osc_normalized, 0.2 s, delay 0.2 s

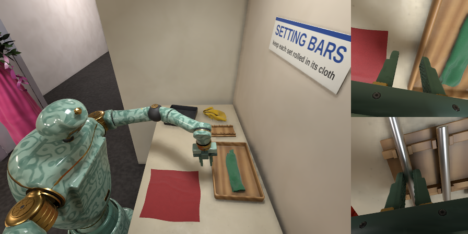R 460 -345 33, 0 1 -100, 2 100 1, 14. L 669 109 88, 13 -1 -99, 99 -5 13, 35. Base. Camera 583 -481 786, -8 82 -57, 100 5 -5

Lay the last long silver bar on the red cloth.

[-0.006, 0.020, 0.119, -0.001, 0.002, 0.014, 0.84, 0.000, 0.000, 0.000, 0.000, 0.000, 0.000, 0.36, 0.000, 0.000, 0.000]
